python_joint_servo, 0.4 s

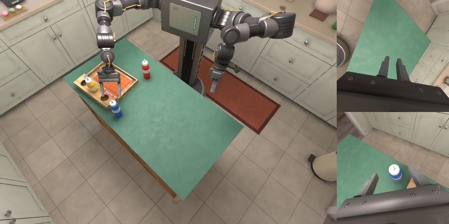R joints 103 24 -106 70 -42 -1 -68, 784 -149 205, 62 34 -71, 48 -88 0, 83. L joints 139 48 -124 123 -74 3 70, 517 363 258, 42 9 -90, 91 1 42, 20. Torso joints 725. Base. Camera 1149 405 1093, -41 -21 -89, -46 89 1
right.servo_j([1.801, 0.417, -1.851, 1.227, -0.726, -0.012, -1.181])
right.gripper.move(0.083)
left.servo_j([2.424, 0.845, -2.163, 2.140, -1.283, 0.057, 1.229])
left.gripper.move(0.020)
torso.move(0.725)
base.move(0.000, 0.000, 0.000)

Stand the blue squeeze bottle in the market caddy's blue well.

right.servo_j([1.749, 0.386, -1.862, 1.164, -0.684, -0.010, -1.212])
right.gripper.move(0.080)
left.servo_j([2.423, 0.845, -2.164, 2.137, -1.282, 0.056, 1.226])
base.move(0.000, 0.000, 0.001)
